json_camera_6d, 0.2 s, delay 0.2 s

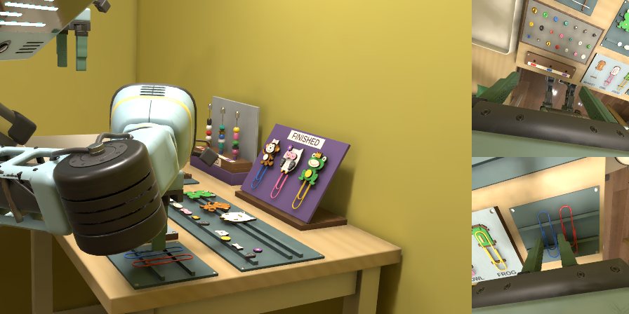R -129 129 935, -5 98 21, 48 21 -85, 27. L -367 -209 1324, -5 98 20, 57 19 -80, 110. Base. Camera 346, 5 -98 -20
{"right": {"position": [-0.129, 0.129, 0.935], "rotation": [0.875, -0.056, 0.480, 0.481, 0.205, -0.852], "gripper": 0.027}, "left": {"position": [-0.367, -0.209, 1.324], "rotation": [0.820, -0.073, 0.567, 0.570, 0.194, -0.799], "gripper": 0.110}, "base": [0.000, 0.000, 0.000]}

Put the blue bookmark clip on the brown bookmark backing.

{"right": {"position": [-0.128, 0.139, 0.937], "rotation": [0.876, -0.057, 0.479, 0.480, 0.204, -0.853], "gripper": 0.027}, "left": {"position": [-0.367, -0.209, 1.324], "rotation": [0.820, -0.073, 0.567, 0.569, 0.195, -0.799], "gripper": 0.110}, "base": [0.000, 0.000, 0.000]}
